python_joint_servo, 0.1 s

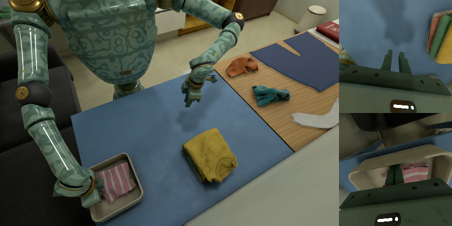R joints 68 16 -76 34 95 -82 -55, 606 -237 24, 4 4 -100, -99 -9 -5, 1. L joints 67 56 -77 116 107 -98 -17, 393 223 142, -4 -13 -99, 96 -27 0, 19. Torso joints 382. Base. Camera 795 -32 746, -52 22 -83, 36 93 2
right.servo_j([1.193, 0.279, -1.330, 0.587, 1.664, -1.425, -0.958])
right.gripper.move(0.001)
left.servo_j([1.161, 0.971, -1.346, 2.031, 1.863, -1.716, -0.290])
left.gripper.move(0.019)
torso.move(0.382)
base.move(0.000, 0.000, 0.000)

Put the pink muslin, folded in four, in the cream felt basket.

right.servo_j([1.195, 0.284, -1.328, 0.593, 1.639, -1.381, -0.971])
right.gripper.move(0.000)
